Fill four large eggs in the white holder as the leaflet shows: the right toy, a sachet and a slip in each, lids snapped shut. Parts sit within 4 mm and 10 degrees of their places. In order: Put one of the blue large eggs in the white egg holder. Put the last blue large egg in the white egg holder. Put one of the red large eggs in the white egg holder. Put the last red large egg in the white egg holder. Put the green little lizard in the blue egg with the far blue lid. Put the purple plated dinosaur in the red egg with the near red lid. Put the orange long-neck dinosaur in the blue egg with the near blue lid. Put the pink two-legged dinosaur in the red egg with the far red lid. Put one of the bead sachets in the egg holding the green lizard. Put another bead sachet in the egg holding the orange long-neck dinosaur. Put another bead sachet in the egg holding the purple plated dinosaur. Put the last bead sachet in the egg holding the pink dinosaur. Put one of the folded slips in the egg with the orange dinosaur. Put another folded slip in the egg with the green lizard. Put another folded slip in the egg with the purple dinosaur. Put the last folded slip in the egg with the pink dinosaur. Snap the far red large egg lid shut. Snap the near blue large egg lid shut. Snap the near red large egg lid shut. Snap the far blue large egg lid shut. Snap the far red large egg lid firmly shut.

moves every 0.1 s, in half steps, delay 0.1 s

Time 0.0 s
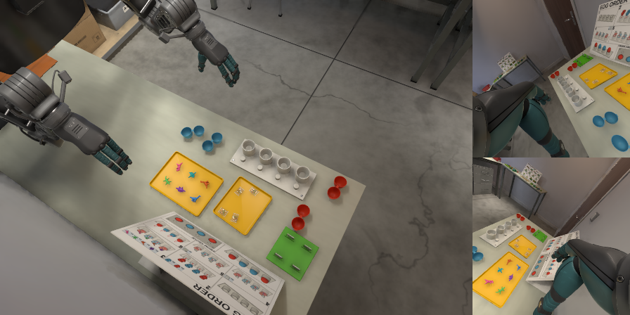C563 R410665343500600500585500447096t515488623i521606624m504606625r487607622e345691380 L473685418500600499415500553096t515512623i521394624m504394625r487393622e415689495

hold
Lm500502500
Li498500500m500519499r500511501
Li496500500m500544485r500542494
Li495500500m502555462r502563467
Lm502541456r503551448
Li498500500m502517469r503523456
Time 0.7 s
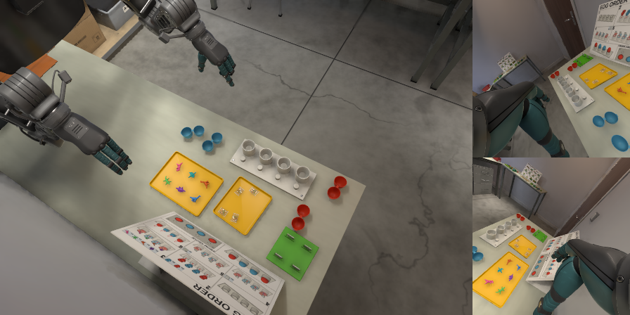C563 R410665343500600500585500447096t515488623i521606624m504606625r487607622e345691380 L473685418500600499415500553076t515512623i517395624m505448599r488450602e415689495

hold
Lm500501494r500500492
Lt500499500i500501500m500500496r500499496
R504496498 L496510498500504500500t500488501i500511501m500500497
R510488499498500496500e505498482 L488526493498510500500t500486501i500512501
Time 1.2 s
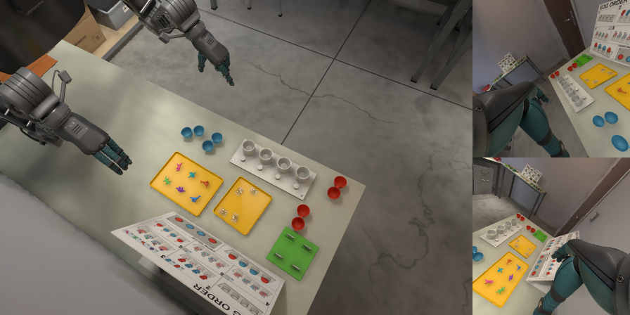C563 R410665343500600500585500447096t515488623i521606624m504606625r487607622e345691380 L473685417500600499415500553070t515511623i516396624m506456575r490460567e415689495

R522474495495500492500e509496458 L479544489498520502500t500485501i500515501
R533460492493500490500e514490437 L473556484498528504500t500487500i500514500
R547446489491500485500e521482417 L473560482496534504500t500493501i500507501m500500499r500500499
R557436488489500481500e526472405 L473560482496536502500t501477498i501522498m500500497r500500497
R561430488489498479500e528462400 L473558484496536504500t500493500i500507500m500500499r500500499
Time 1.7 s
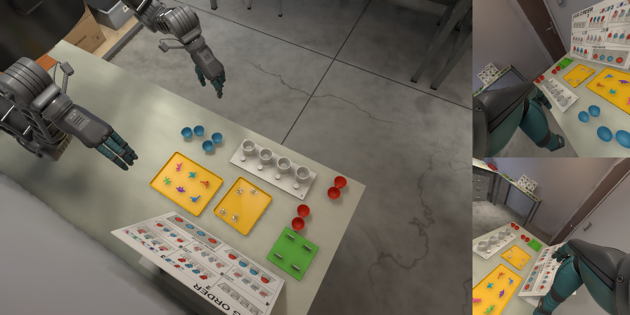C563 R419655341509599493584489448096t515488623i521606624m504606625r487607622e349688367 L467698414498600497430500571040t515491625i516416626m506456574r490459566e409689501

R565424486487498479500e528452400 L475554484496536504500t501477496i502523496m500500498r500500498
R569422484487500477500e528442404 L477554486496536504500t499508500i499491500m500500502r500500502
R569422484487500477500e526436407 L477554486498536504500
R567424486487498477500e528440432 L475554484498536504500
R563428486487498479500e531450458 L475556482498536506500
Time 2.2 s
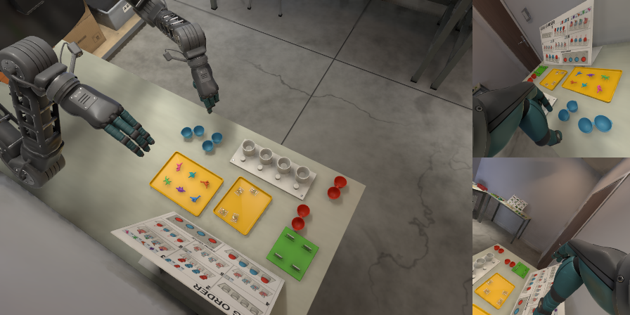C563 R438634336528594482580467450096t515488623i521606624m504606625r487607622e357675341 L459713410493600497457500590031t515485624i515421625m506456574r490459566e408688507

R557436490489500481500e523454461 L475560484498536506500
R549446491491500483500e518460471 L473562484498534504500
R537458490493500486500 L473556484498528504500
R524472494495500490500 L479544489500520504500
R514484499 L488526493500512502500
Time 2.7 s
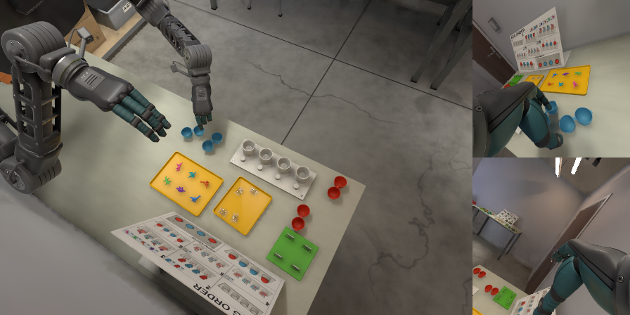C563 R451619333541587474574452454096t515488623i521606624m504606625r487607622e364663332 L452728405489599498486501599035t515488624i515419625m506456574r490459566e410687507

L496510496
hold
hold
L492510495
L487522491500502500500
L486530493
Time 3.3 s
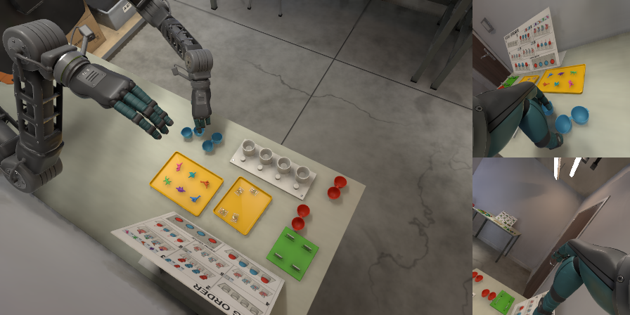C563 R452618333542587474574450454096t515488623i521606624m504606625r487607622e365662332 L451731404488599498489501599035t515488624i515419625m506456574r490459566e410688506

L494532498
L498530500
L498524498
L500518498
L500512500
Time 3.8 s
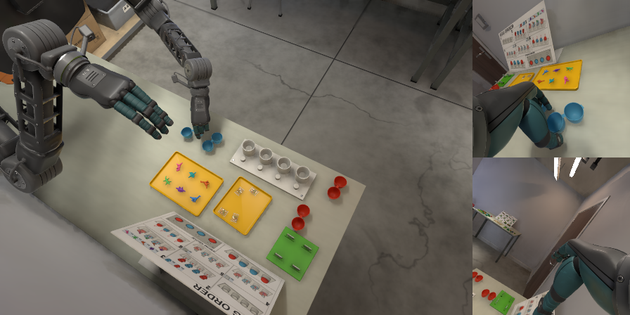C563 R452618333542587474574450454096t515488623i521606624m504606625r487607622e365662332 L449739403488599498490500600035t515488624i515419625m506456574r490459566e409689505

hold
hold
Lt500493500i500506500
Lt500497500i500502500
Lt501494500i501506500m500500498r500500498
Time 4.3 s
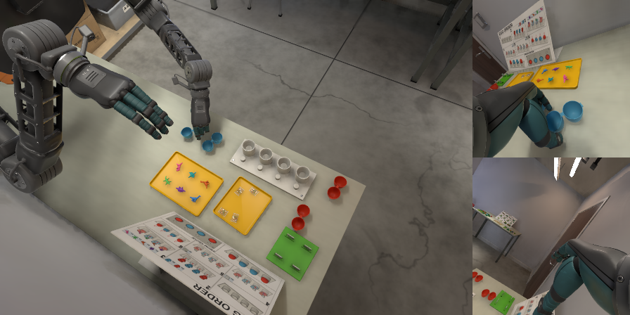C563 R452618333542587474574450454096t515488623i521606624m504606625r487607622e365662332 L449740403488599498490501600034t515487624i515420625m506456574r490459566e408689505

Lt500496500i500504500m500501500r500501500
hold
Lt500497500i499504500m500500501r500500501
Lt500497500
Lt500496500i500504500
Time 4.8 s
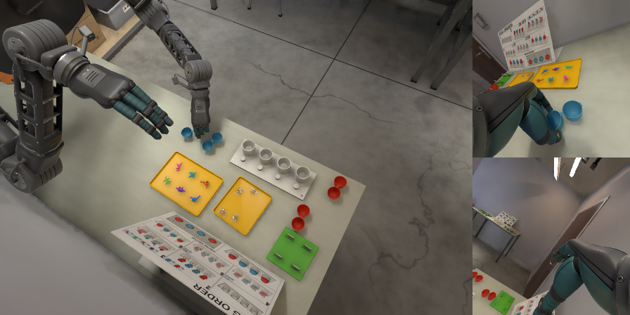C563 R452618333542587474574450454096t515488623i521606624m504606625r487607622e365662332 L449740403488599498490501600024t515480624i515427625m506457574r490460566e408689505

Lt500498500i500502500
Lt500495499i501506499m500500497r500500497
hold
Lt501494499i501507499m500500497r500500497
Lm500500497r500500497
Lm500500497
Lt500493499m500500497r500500497
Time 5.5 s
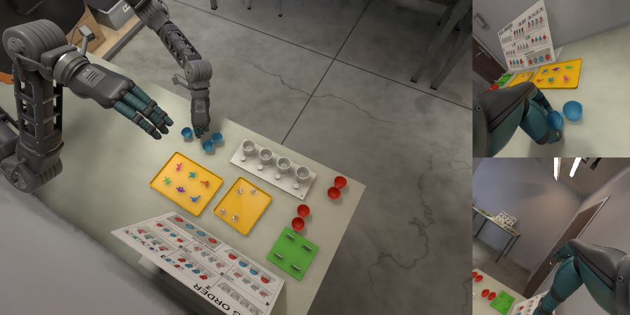C563 R452618333542587474574450454096t515488623i521606624m504606625r487607622e365662332 L449740403488599498490501600022t515479624i515428625m506457570r490460562e408689505

hold
L500498500m500500497r500499498
L500494500
L502488500
L502482498
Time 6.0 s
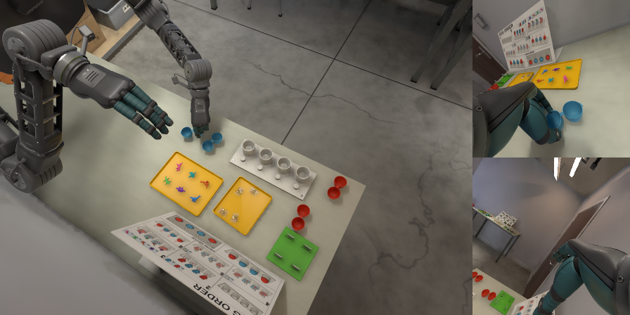C563 R452618333542587474574450454096t515488623i521606624m504606625r487607622e365662332 L449740403488599498490501600022t515479624i515428625m506457566r490459559e409689505

L506474496500496500500
L514466493500490498500
L531460486500484498500
L550458475502478498500m500499500r499499499
L573458463502470496500
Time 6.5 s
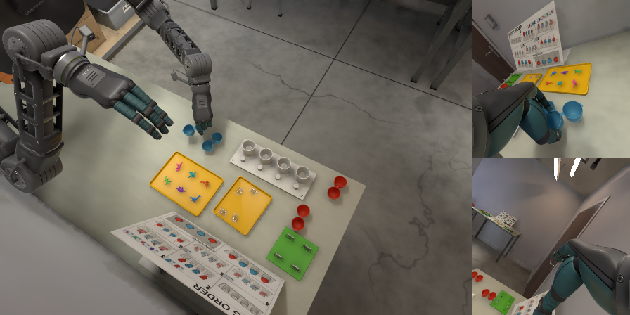C563 R452618333542587474574450454096t515488623i521606624m504606625r487607622e365662332 L454731401489599497481500598022t515479624i515428625m506457565r490459559e410688504

L587464455502462494500
L595472452502456494500e521502425
L597478452502454494500e519500419
R500500498 L599482450503452492500e527490420
L599484450503452492500e550474433
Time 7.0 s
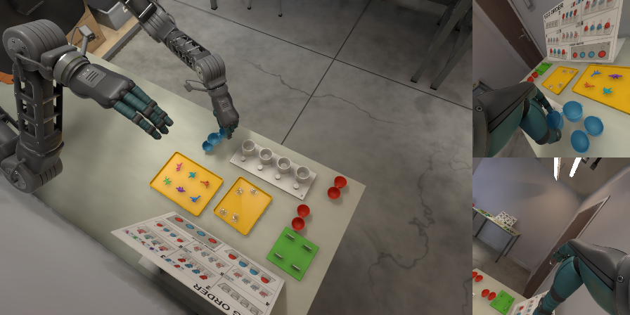C563 R452618333542587474574450454096t515488623i521606624m504606625r487607622e365662332 L478723389494600497447500585022t515479624i515428625m506456565r489458558e417689486

L599488450504454494500e568460440
L601490452504458494500e572450438
L593492454502464494500e570442442
L581498459502470496500e560442446
L562506474502478496500e535458452
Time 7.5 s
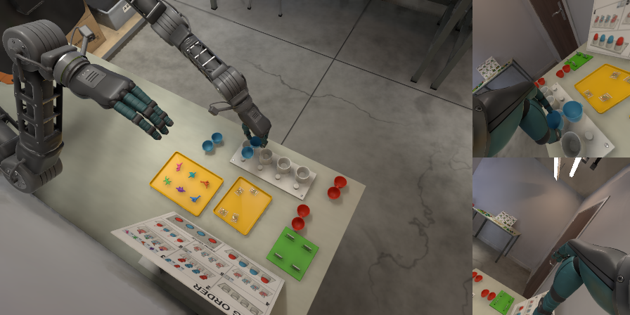C563 R452618333542587474574450454096t515488623i521606624m504606625r487607622e365662332 L503720376500600499420500560022t515479624i515428625m506456565r489458558e433678469

L539510482502488498500
L517510491500494498500
hold
hold
hold
